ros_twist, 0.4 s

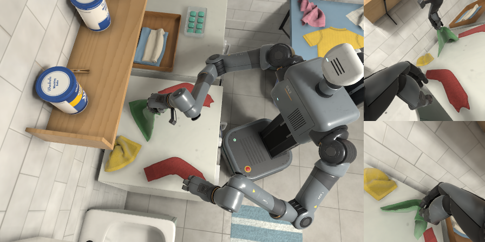R 659 -226 1042, 7 -5 -100, 75 -65 9, 0, tips 19 42 122, 25 59 125, 6 57 124, -13 52 121. L 605 144 1028, 8 -7 -99, -70 71 -11, 30, tips 17 -24 123, 26 -70 125, 6 -70 124, -15 -71 121. Base. Camera 692 213 2095, -11 -31 -94, -94 34 0

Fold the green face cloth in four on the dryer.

right_twist: {linear: {x: -0.035, y: 0.047, z: 0.099}, angular: {x: 0.00, y: -0.01, z: 0.58}}
right_gripper: {position: 0.000}
right_thumb: {thumb_x: 0.000, thumb_y: 0.000, thumb_z: 0.000}
right_index: {index_x: 0.000, index_y: 0.000, index_z: 0.000}
right_middle: {middle_x: 0.000, middle_y: 0.000, middle_z: 0.000}
right_ring: {ring_x: 0.000, ring_y: 0.000, ring_z: 0.000}
left_twist: {linear: {x: -0.010, y: 0.016, z: -0.011}, angular: {x: 0.01, y: 0.01, z: -0.09}}
left_gripper: {position: 0.030}
left_thumb: {thumb_x: 0.000, thumb_y: 0.000, thumb_z: 0.000}
left_index: {index_x: 0.000, index_y: 0.000, index_z: 0.000}
left_middle: {middle_x: 0.000, middle_y: 0.000, middle_z: 0.000}
left_ring: {ring_x: 0.000, ring_y: 0.000, ring_z: 0.000}
cmd_vel: {linear: {x: 0.000, y: 0.000}, angular: {z: 0.000}}
